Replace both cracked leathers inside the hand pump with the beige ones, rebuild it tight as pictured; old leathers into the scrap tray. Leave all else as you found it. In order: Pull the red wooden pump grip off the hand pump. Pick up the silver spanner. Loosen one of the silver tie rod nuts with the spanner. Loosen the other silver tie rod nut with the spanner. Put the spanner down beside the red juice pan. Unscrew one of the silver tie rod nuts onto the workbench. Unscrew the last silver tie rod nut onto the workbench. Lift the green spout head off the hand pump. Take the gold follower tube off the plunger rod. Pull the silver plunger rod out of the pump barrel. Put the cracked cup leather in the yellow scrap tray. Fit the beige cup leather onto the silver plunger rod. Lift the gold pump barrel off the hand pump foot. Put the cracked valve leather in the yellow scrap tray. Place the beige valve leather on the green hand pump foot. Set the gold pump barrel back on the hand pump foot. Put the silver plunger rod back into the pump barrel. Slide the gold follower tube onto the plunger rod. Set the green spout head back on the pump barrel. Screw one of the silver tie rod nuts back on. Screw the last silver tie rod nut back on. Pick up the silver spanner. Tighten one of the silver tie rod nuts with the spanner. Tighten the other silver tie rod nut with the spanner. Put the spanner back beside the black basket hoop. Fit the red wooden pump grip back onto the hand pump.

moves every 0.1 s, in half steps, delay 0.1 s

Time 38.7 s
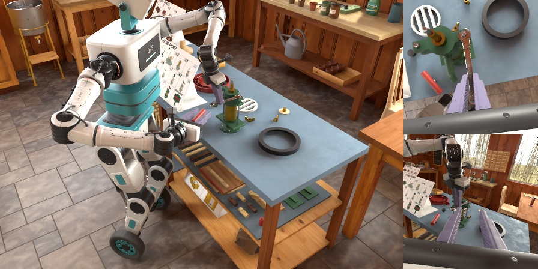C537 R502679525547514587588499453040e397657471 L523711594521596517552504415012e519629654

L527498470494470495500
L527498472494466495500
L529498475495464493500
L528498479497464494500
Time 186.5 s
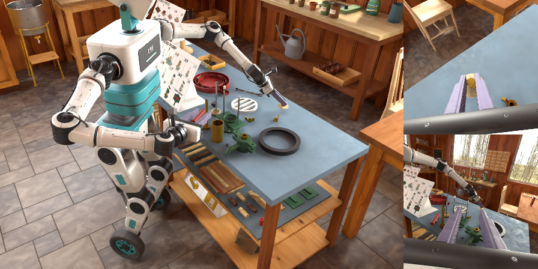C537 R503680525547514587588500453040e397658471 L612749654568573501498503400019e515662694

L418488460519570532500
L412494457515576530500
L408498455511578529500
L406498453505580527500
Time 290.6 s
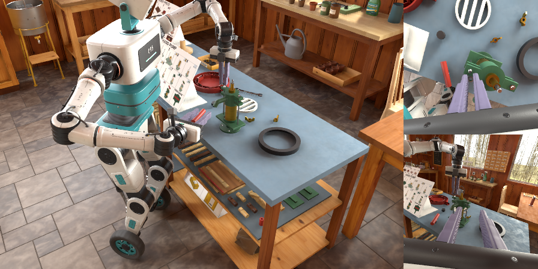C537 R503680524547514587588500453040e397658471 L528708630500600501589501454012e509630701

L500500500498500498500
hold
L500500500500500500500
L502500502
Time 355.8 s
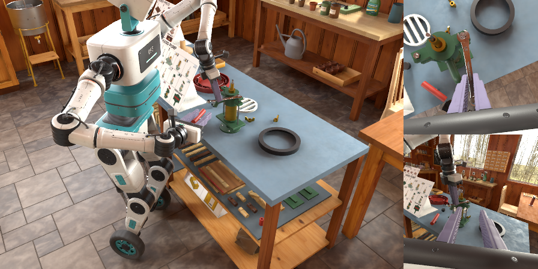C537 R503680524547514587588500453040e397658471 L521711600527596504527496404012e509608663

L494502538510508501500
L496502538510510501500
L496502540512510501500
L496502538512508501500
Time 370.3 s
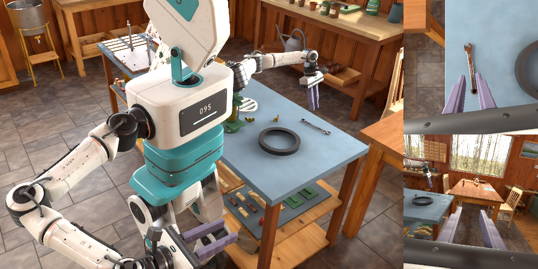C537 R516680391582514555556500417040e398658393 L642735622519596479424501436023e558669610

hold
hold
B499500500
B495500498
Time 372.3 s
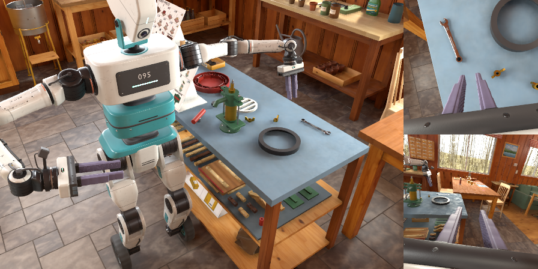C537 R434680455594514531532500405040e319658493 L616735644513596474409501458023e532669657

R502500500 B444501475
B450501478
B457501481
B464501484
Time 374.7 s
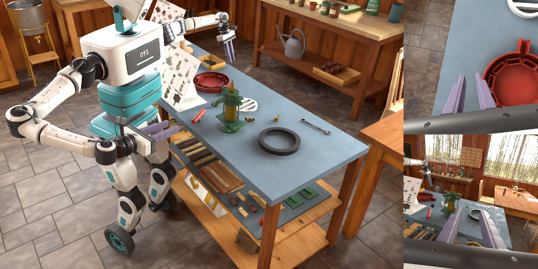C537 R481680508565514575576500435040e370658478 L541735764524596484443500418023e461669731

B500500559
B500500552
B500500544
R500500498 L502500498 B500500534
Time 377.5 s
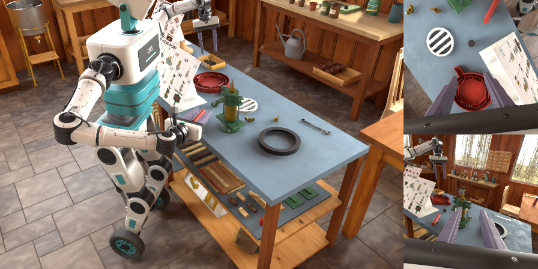C537 R503680527545514588589500455040e399658472 L511691687510599497401509490060e461652739

L470478393503540506500
L473486409503540506500
L477496421501538506500e572472461
L479504430501538506500
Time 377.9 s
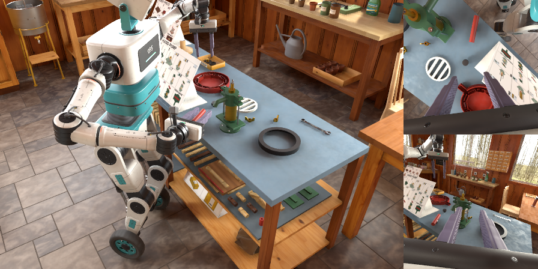C537 R503680527545514588589500454040e399658472 L506687665505600499402505520060e482646731

L480512434501536506500
L482522438499532506500
L483532444500522504500
L485540450
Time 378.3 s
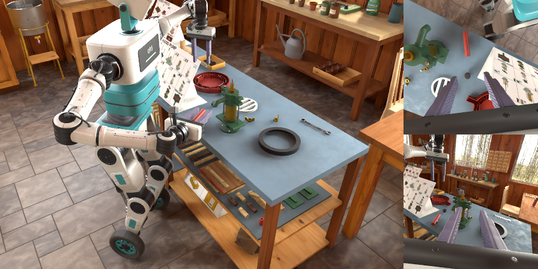C537 R503680527545514588589500454040e399658472 L501691651501600500410500544060e494643722

L488548455
L490558459
L491566465
L491574471
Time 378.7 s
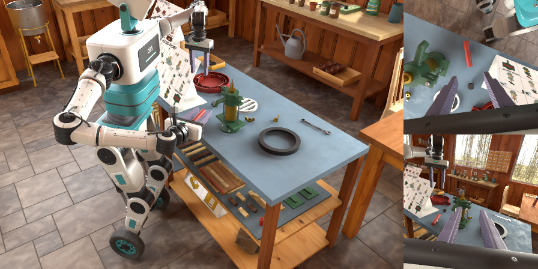C537 R503680527545514588589500454040e399658472 L499703641500600501411500546060e502646715

L492584475
L494592479
L495602485
L499610490498500500500
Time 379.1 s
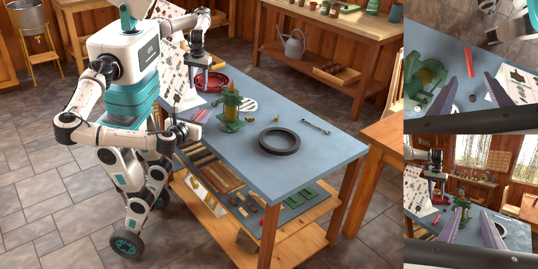C537 R503680527545514588589500454040e399658472 L497722636500600501411500546060e505655710

L501610494
L500604498
L500568500e498524496
L500524502
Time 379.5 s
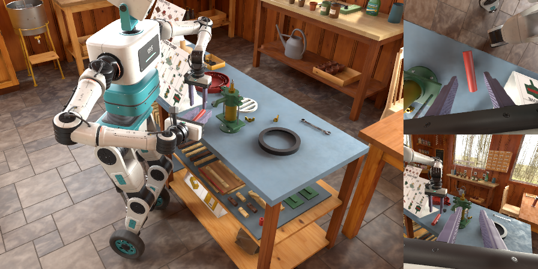C537 R503680527545514588589500454040e399658472 L497744635500600500411500546060e506664708

hold
hold
hold
hold
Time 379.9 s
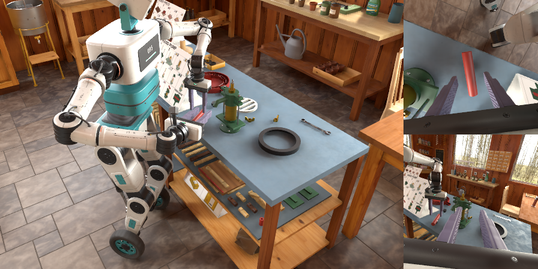C537 R503680527545514588589500455040e399658472 L497747635500600500411500546060e505665708

L502534500
L504568500
L502566500
L502546500
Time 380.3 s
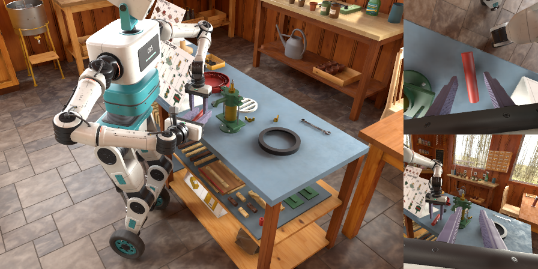C537 R503680527545514588589500455040e399658472 L498758635500600500411500545060e505670707

L500524500
L500506500
hold
L500498500500500500460
L500500500500500500460
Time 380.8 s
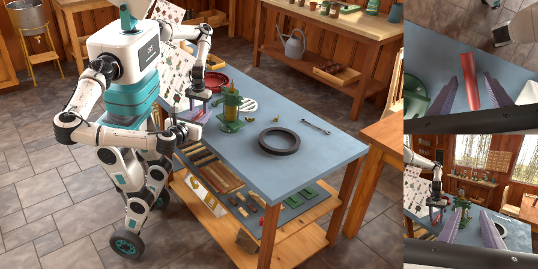C537 R503680527545514588589500455040e399658472 L498761635500600500411500545060e505671707

L500500500500500500460
hold
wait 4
L500500500500500500460
L500500500500500500475
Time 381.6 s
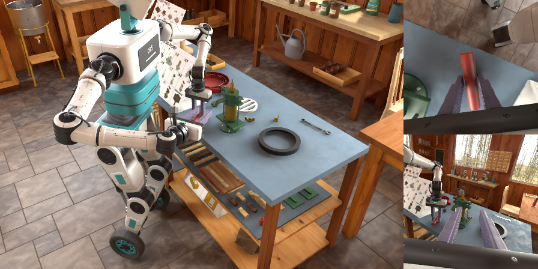C537 R503680527545514588589500455040e399658472 L498761635500600500411500546025e505671707

hold
hold
hold
hold
L502454500
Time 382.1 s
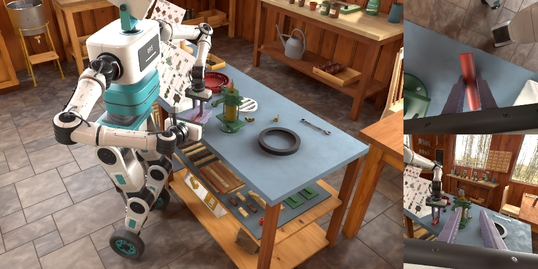C537 R503680527545514588589500455040e399658472 L498761635500600500411500546025e505671707

L506406499500498500500
L514388499500492500500
L522392500500484500500e503444508
L536396501502464502500
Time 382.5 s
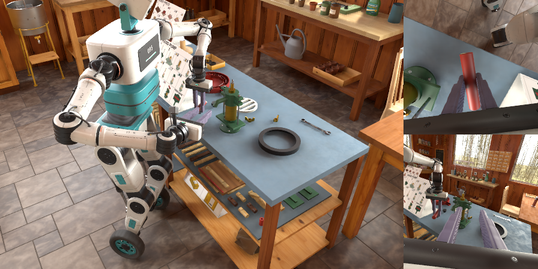C537 R503680527545514588589500455040e399658472 L500741635500600499409501542025e505661710

L548396501502444502500
L556394499500438500500
L562394500500436500500
L564396498502436500500
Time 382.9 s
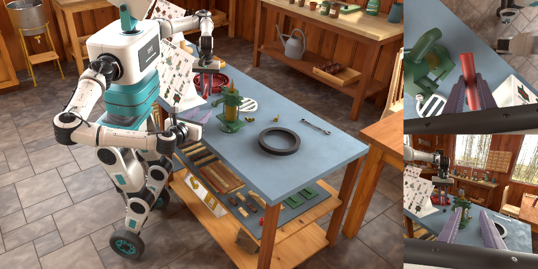C537 R503680527545514588589500455040e399658472 L511718635500600499400500502025e505651710

L562398498502438500500
L556406499500444498500
L548420501500454498500e508462481
L532444499500468500500e506468484
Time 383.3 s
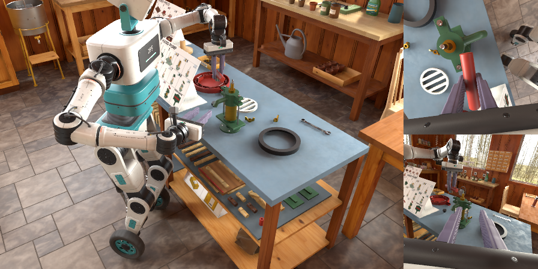C537 R503680527545514588589500454040e399658472 L524696635500600500410500457025e507643706

L520466498500480500500
L510484499500490498500
hold
hold
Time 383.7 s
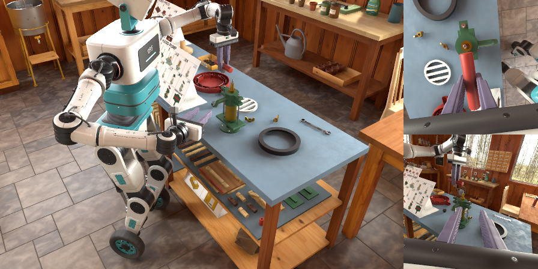C537 R503680527545514588589500454040e399658472 L528689635500600500416500445025e508641705

hold
L516502479
L530500457500502500500
L535500447
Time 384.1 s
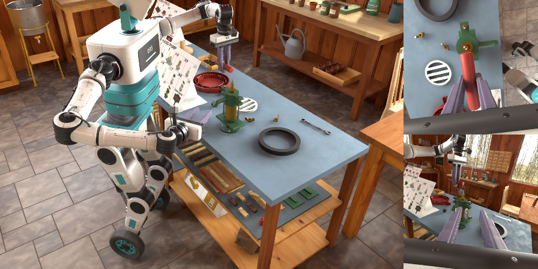C537 R503680527545514588589500455040e399658472 L530690632500600500416500446025e511640700

L535502449500502500500
L528508459
L521516468
L512518483
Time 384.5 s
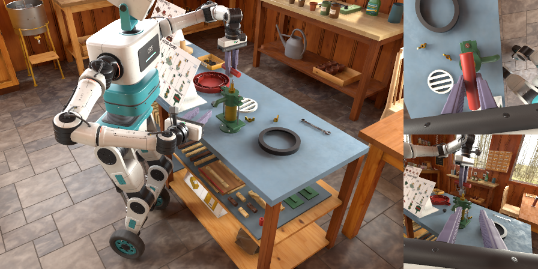C537 R503680527545514588589500454040e399658472 L537691622499600500415500447025e515640691

L505516494
L500510500
hold
hold
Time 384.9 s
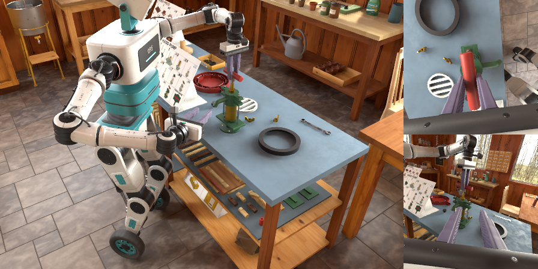C537 R503680527545514588589500455040e399658472 L538694620500600500415500447025e515641691

hold
L500508500
L500518500
L500520500
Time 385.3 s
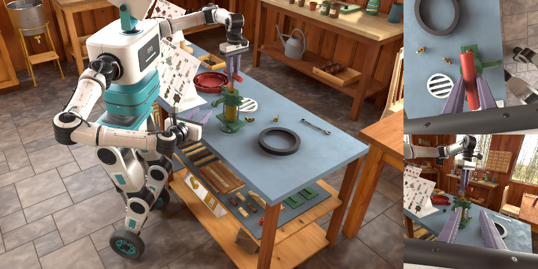C537 R503680527545514588589500455040e399658472 L538696620500600500415500447025e515642691

L500516500
L500516500
L500522500
L500528500
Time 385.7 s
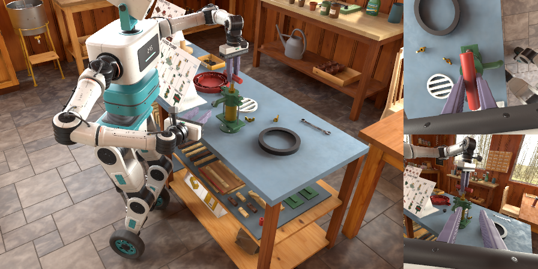C537 R503680527545514588589500455040e399658472 L538697620501600500415500447025e516643691

L500532502
hold
hold
L500518502
L500506502
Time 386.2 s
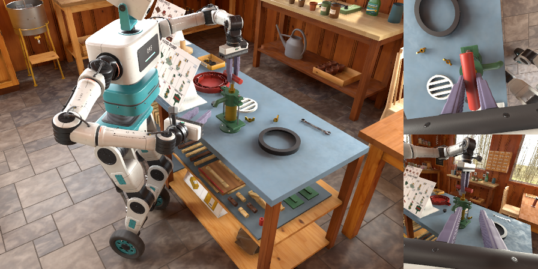C537 R503680527545514588589500455040e399658472 L538697620501600499415500447025e515643691

L500494502
L500482502
L500480500
L500486500502500500500
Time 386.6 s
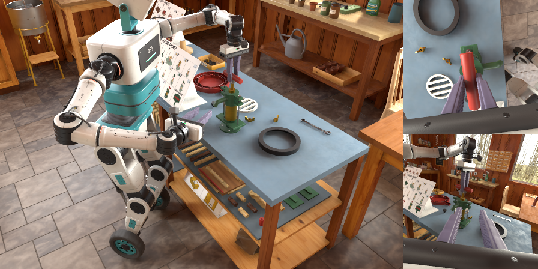C537 R503680527545514588589500455040e399658472 L538695620500600500415500447025e515642691

hold
hold
L500504502
L498512502500500500535
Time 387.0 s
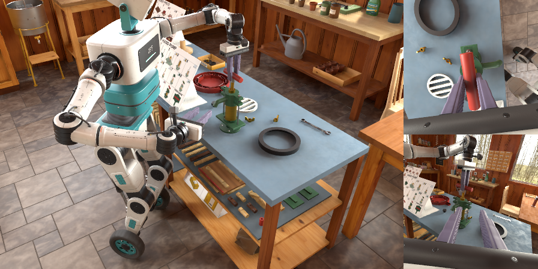C537 R503680527545514588589500455040e399658472 L538695620500600500415500447025e516642690

L500510502
L500502500
hold
hold
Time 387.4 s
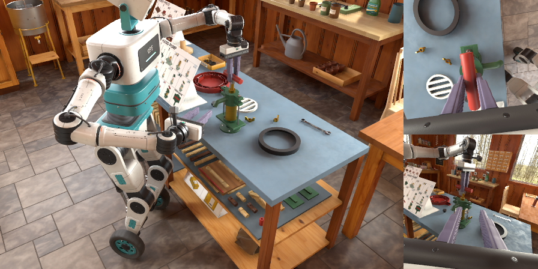C537 R503680527545514588589500455040e399658472 L538697620500600500415500447044e516643691

hold
L500494500
L500452500
L496412502e493444491
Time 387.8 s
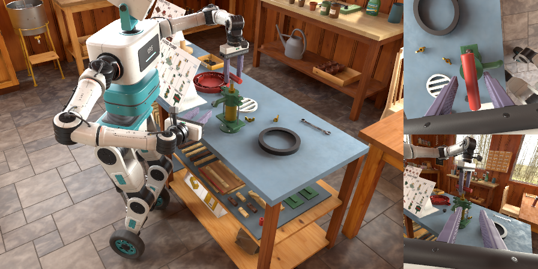C537 R503680527545514588589500455040e399658472 L538696620500600500415500447060e516643691

L483406506e486430497
L468420517e479436510
L445450531e473456534
L420480542
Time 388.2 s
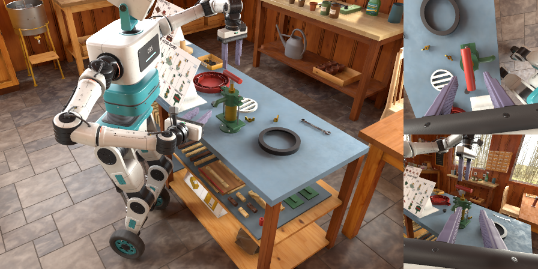C537 R503680526545514588589500455040e399658472 L533676623500600500415500447060e511628694

L401500551
L390508556
L386512557
L392512554502500502500
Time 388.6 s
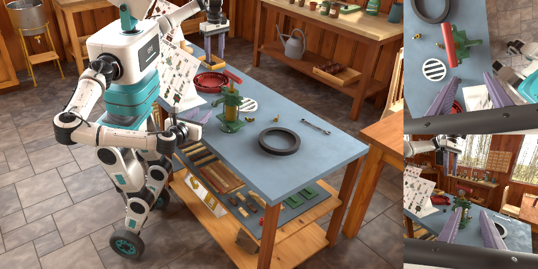C537 R503680527545514588589500455040e399658472 L511676634501600500415500447060e503630708

L432510534
hold
L498502500
L500500500
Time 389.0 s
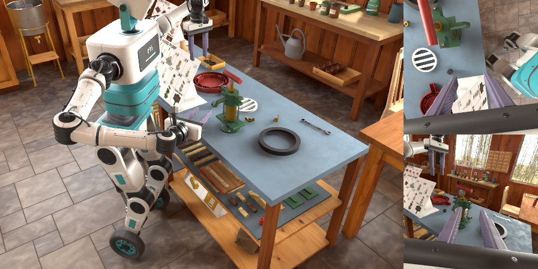C537 R503680527545514588589500455040e399658472 L499677640501600500415501447060e500630712

hold
hold
hold
hold
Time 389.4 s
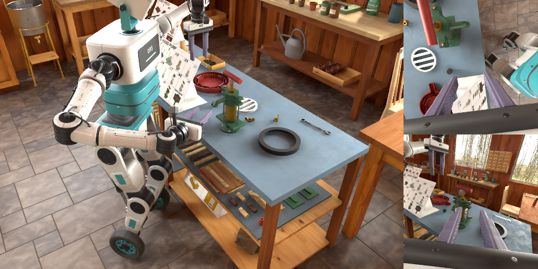C537 R503680527545514588589500455040e399658472 L499677640500600500415500447060e500630712

hold
hold
hold
hold
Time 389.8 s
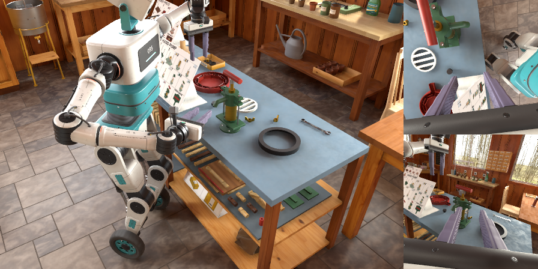C537 R503680527545514588589500455040e399658472 L499677640500600500415500447060e500630712

hold
